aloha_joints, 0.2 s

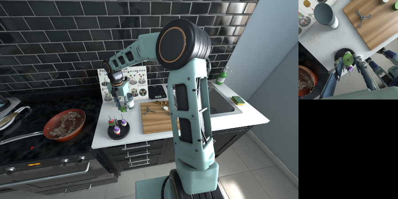R joints 2 30 37 94 -20 62 64, 485 223 184, 0 0 -100, -39 -92 0, 39. Torso joints 441. Base. Camera 3 124 669, 74 -11 -67, -14 -99 0
[0.028, 0.526, 0.653, 1.649, -0.348, 1.088, 1.122, 0.29, 0.441, 0.000, 0.000, 0.000]

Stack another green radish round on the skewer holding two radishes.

[0.015, 0.535, 0.652, 1.638, -0.350, 1.084, 1.131, 0.25, 0.441, 0.000, 0.000, 0.000]
